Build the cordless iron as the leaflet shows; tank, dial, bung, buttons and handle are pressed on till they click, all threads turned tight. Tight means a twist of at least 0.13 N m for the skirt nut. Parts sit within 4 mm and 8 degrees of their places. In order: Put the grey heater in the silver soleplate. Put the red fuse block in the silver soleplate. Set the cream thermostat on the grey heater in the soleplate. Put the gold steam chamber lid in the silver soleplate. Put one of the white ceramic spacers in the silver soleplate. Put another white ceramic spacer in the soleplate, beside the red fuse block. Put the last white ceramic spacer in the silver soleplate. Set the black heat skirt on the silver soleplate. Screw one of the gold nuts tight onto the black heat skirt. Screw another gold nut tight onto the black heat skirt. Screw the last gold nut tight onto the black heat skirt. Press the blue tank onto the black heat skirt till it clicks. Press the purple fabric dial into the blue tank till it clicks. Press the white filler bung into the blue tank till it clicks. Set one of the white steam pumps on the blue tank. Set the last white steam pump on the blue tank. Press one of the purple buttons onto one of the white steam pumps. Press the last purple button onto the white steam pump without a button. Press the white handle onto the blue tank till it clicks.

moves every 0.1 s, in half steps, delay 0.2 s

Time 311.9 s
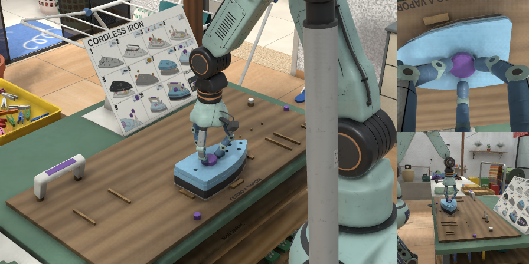C530 R506704573500600500401500487033t500476647i522513646m478512647e547573539

R500514500t500499501i500500501m499501501
R500516500
R500520500i501500501
R500520500t500498501i501500501
hold
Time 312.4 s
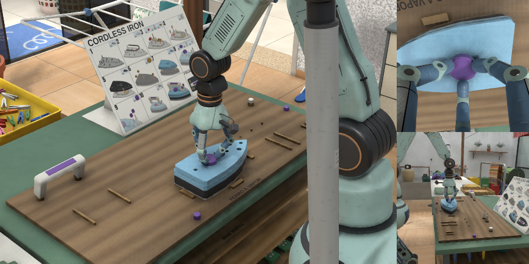C530 R506706573500600500401500487028t500478646i519512646m481511646e546574540

Rm498500502
hold
R501516498
R501508498t500498502i501499502m497501502
R500500500
R500496500t500498502
R500494500t500492501i506502500m493503501
R500494500t500488500i510505500m493504500
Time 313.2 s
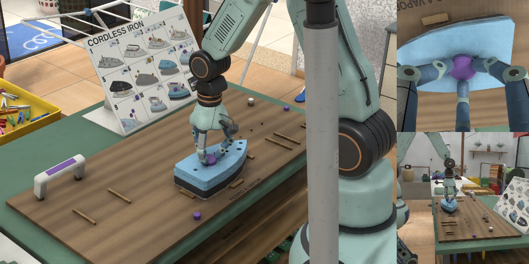C530 R506706573500600500401500487030t500477647i520512647m480512647e546573539

Rt500493499i507504499m495503499
Rt500498499i503503499
hold
hold
R500502500
